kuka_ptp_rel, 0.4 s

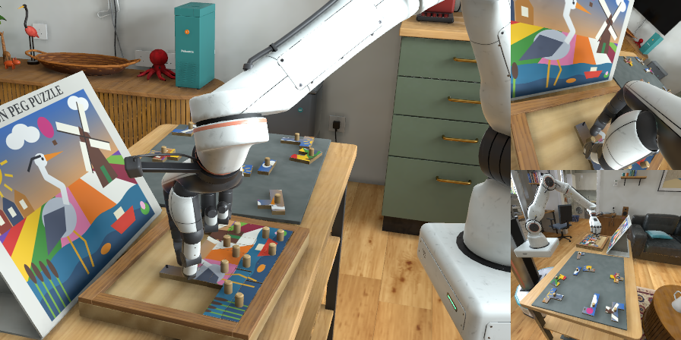R joints -27 24 98 -63 84 94, 609 127 817, 0 0 -100, 29 -96 0, 4, tips 21 49 177, 22 84 179, 9 63 101, -14 59 91, -30 56 83. Torso joints 364. Base. Camera 555 983 1301, -5 -93 -37, -100 4 3

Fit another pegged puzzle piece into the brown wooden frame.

PTP_REL {A1 0.04, A2 -0.58, A3 -0.38, A4 -0.15, A5 0.92, A6 -1.00}
GRIP(3.4)
SET_middle({middle_x 0.4, middle_y -1.1, middle_z 3.0})
SET_ring({ring_x -0.1, ring_y -1.2, ring_z 2.8})
